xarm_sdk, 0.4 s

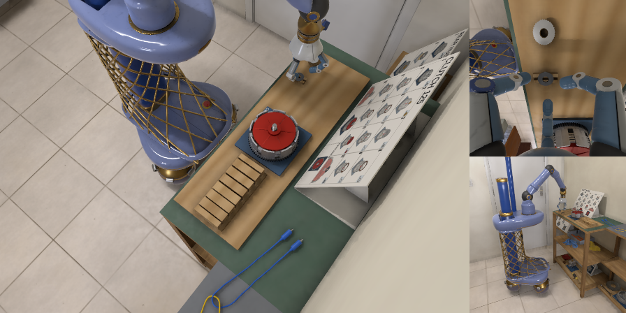R 527 139 871, 0 -1 -100, 86 -51 1, 48, tips 0 -38 140, 25 14 133, -25 15 133. Base. Camera 858 -518 1838, -29 29 -91, 78 63 -5
arm.set_servo_cartesian([526.5, 139.1, 870.6, 179.7, 0.8, 59.5])
arm.set_gripper_position(287)
arm.move_thumb(0.0, -37.8, 140.1)
arm.move_index(24.9, 14.4, 133.0)
arm.move_middle(-25.4, 14.7, 133.3)
base.move(0.0, 0.0, 0.0)

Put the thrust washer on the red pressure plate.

arm.set_servo_cartesian([526.4, 139.1, 869.6, 179.6, 0.6, 59.6])
arm.set_gripper_position(188)
arm.move_thumb(0.0, -27.1, 135.4)
arm.move_index(15.6, 9.4, 128.2)
arm.move_middle(-15.5, 9.0, 128.4)
